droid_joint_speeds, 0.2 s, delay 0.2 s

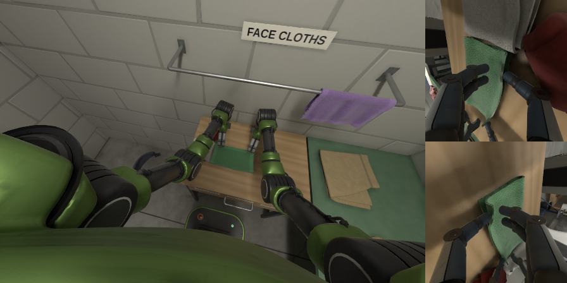R joints -11 26 71 -1 -94 -158, 538 -106 848, -59 12 -80, -78 16 60, 15, tips 0 -18 145, 12 13 146, -12 16 146. L joints -15 28 66 -1 -91 -159, 542 72 840, -60 -7 -80, 79 9 -60, 24, tips 0 21 145, 12 -20 147, -12 -20 146. Torso joints 648. Base. Head 14 60. Camera 100 16 1637, 48 12 -87, 24 -97 0

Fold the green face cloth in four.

[0.00, -0.01, 0.01, 0.00, -0.01, 0.00, 0.81, 0.000, 0.000, 0.000, 0.000, 0.000, 0.000, 0.000, 0.000, 0.000, 0.00, -0.01, 0.02, 0.00, -0.01, 0.00, 0.81, 0.000, 0.000, 0.000, 0.000, 0.000, 0.000, 0.000, 0.000, 0.000, 0.000, 0.000, 0.000, 0.00, 0.00, 0.00]
